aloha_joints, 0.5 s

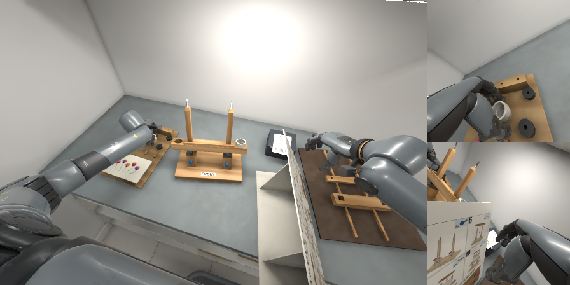R joints 19 68 -33 126 47 -48 28, 556 -187 215, 14 9 -99, 85 49 17, 56, tips 17 10 123, 27 82 124, 6 83 124, -16 83 121. L joints 14 55 -29 81 27 -49 54, 601 483 44, 0 0 -100, -90 -44 0, 55, tips 17 -11 124, 27 -83 125, 6 -83 124, -13 -40 67. Torso joints 693. Base. Head 17 49. Camera 125 23 685, 63 20 -75, 30 -95 0
[0.248, 0.966, -0.505, 1.419, 0.480, -0.847, 0.945, 0.58, 0.017, -0.011, 0.124, 0.027, -0.083, 0.125, 0.006, -0.083, 0.124, -0.013, -0.040, 0.067, 0.336, 1.185, -0.571, 2.192, 0.817, -0.841, 0.487, 0.58, 0.017, 0.010, 0.123, 0.027, 0.082, 0.124, 0.006, 0.083, 0.124, -0.016, 0.083, 0.121, 0.693, 0.000, 0.000, 0.000, 0.304, 0.854]

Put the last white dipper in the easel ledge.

[0.251, 0.964, -0.507, 1.415, 0.480, -0.847, 0.944, 0.42, 0.017, -0.019, 0.124, 0.026, -0.074, 0.125, 0.006, -0.074, 0.124, -0.013, -0.040, 0.067, 0.336, 1.185, -0.571, 2.193, 0.816, -0.842, 0.487, 0.58, 0.017, 0.010, 0.123, 0.027, 0.082, 0.124, 0.006, 0.083, 0.124, -0.016, 0.083, 0.121, 0.693, 0.000, 0.000, 0.000, 0.306, 0.853]
